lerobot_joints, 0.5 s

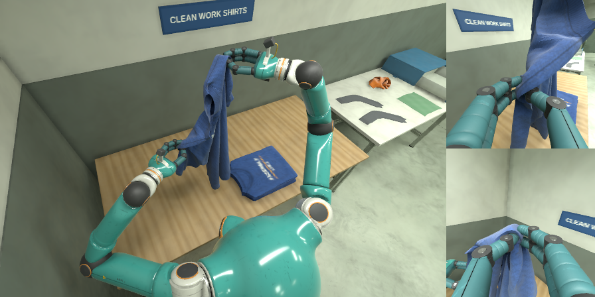R joints 118 63 -27 93 80 -70 111, 453 -92 792, 77 64 -4, 63 -75 18, 0, tips 0 -9 146, 12 3 147, -12 4 148. L joints 61 61 1 132 -102 61 -72, 428 101 515, 61 -78 -12, -79 -60 -15, 0, tips 0 6 147, 12 -5 147, -12 -5 148. Torso joints 475. Base. Camera -76 219 1099, 56 -33 -76, -47 -88 4
{"right_j1.pos": 118.3, "right_j2.pos": 63.3, "right_j3.pos": -27.3, "right_j4.pos": 93.1, "right_j5.pos": 80.1, "right_j6.pos": -70.1, "right_j7.pos": 110.7, "right_grip.pos": 0, "right_thumb_x.pos": 0.0, "right_thumb_y.pos": -9.1, "right_thumb_z.pos": 146.1, "right_index_x.pos": 11.5, "right_index_y.pos": 2.7, "right_index_z.pos": 147.1, "right_middle_x.pos": -11.5, "right_middle_y.pos": 4.0, "right_middle_z.pos": 147.6, "left_j1.pos": 60.8, "left_j2.pos": 60.9, "left_j3.pos": 1.0, "left_j4.pos": 132.3, "left_j5.pos": -101.5, "left_j6.pos": 60.7, "left_j7.pos": -72.2, "left_grip.pos": 0, "left_thumb_x.pos": 0.0, "left_thumb_y.pos": 6.2, "left_thumb_z.pos": 146.6, "left_index_x.pos": 11.5, "left_index_y.pos": -5.0, "left_index_z.pos": 147.2, "left_middle_x.pos": -11.5, "left_middle_y.pos": -4.5, "left_middle_z.pos": 147.8, "t1.pos": 475.5, "forward.pos": 0.0, "left.pos": 0.0, "turn_left.pos": 0.0}

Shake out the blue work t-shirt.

{"right_j1.pos": 118.6, "right_j2.pos": 64.0, "right_j3.pos": -29.6, "right_j4.pos": 94.6, "right_j5.pos": 81.0, "right_j6.pos": -74.4, "right_j7.pos": 104.4, "right_grip.pos": 0, "right_thumb_x.pos": 0.0, "right_thumb_y.pos": 20.7, "right_thumb_z.pos": 127.6, "right_index_x.pos": 11.5, "right_index_y.pos": -20.3, "right_index_z.pos": 133.8, "right_middle_x.pos": -11.5, "right_middle_y.pos": -20.1, "right_middle_z.pos": 133.9, "left_j1.pos": 65.8, "left_j2.pos": 73.5, "left_j3.pos": 8.4, "left_j4.pos": 126.7, "left_j5.pos": -92.2, "left_j6.pos": 71.5, "left_j7.pos": -76.1, "left_grip.pos": 0, "left_thumb_x.pos": 0.0, "left_thumb_y.pos": -24.7, "left_thumb_z.pos": 126.1, "left_index_x.pos": 11.5, "left_index_y.pos": 17.8, "left_index_z.pos": 134.0, "left_middle_x.pos": -11.5, "left_middle_y.pos": 20.1, "left_middle_z.pos": 133.4, "t1.pos": 475.6, "forward.pos": 0.0, "left.pos": 0.0, "turn_left.pos": 0.0}
